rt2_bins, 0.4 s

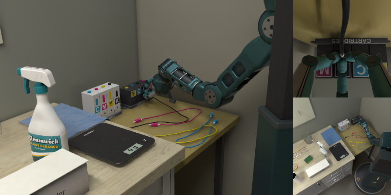R 638 341 51, 59 57 -57, -40 82 42, 3, tips 0 -13 151, 13 7 152, -1 1 145. Base. Camera -862 482 607, 93 -9 -36, -11 -99 -3

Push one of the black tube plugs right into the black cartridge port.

0 125 124 128 128 128 128 246 128 127 128 129 128 128 126 128 128 128 128 128
